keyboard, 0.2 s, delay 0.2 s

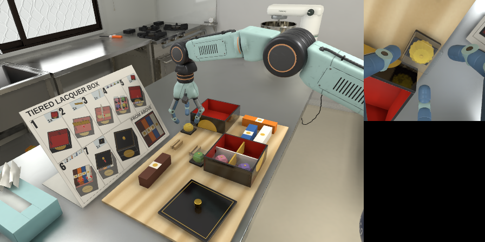R -1 482 862, 0 100 -1, -84 1 54, 66, tips 0 -41 146, 35 20 146, -35 21 146. Base. Camera 553, -2 50 87, 100 4 0

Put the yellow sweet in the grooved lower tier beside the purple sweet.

> f9
